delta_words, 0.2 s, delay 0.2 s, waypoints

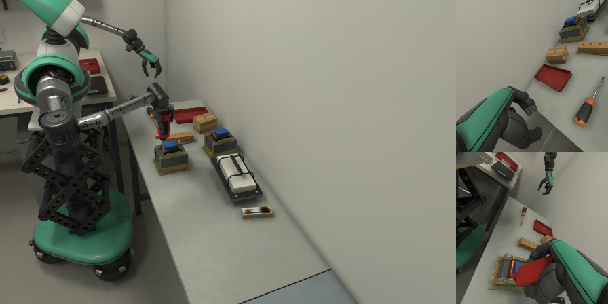R -207 766 1183, 5 100 -1, -7 1 100, 36, tips 7 18 124, 22 67 125, 5 72 125, -13 74 120, -27 68 109. L -348 812 1760, 0 100 0, -100 0 3, 30, tips 15 -24 124, 24 -69 125, 6 -69 125, -10 -41 66, -21 -39 60. Base. Camera 1005, 5 59 80, 100 -8 0

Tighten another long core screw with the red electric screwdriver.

R left 1 up 4 near 8 ccw 19 close 15t523540486i498485495m499489496r501491498l499501500 L right 0 close 1t500500500i500501500m500500500r500500500l500500500 B500500500
